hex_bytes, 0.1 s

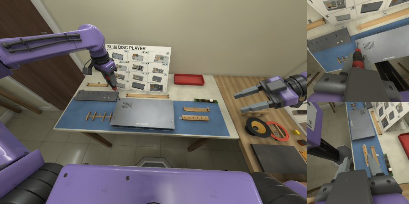R 344 331 227, -70 71 5, 7 0 100, 55. L -219 382 394, -1 100 0, 86 0 -51, 30. Base. Head 2 55. Camera 590, 0 82 57, 100 0 0

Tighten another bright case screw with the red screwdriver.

8008008008008008006947FD812801801802ADBC77800800800800800
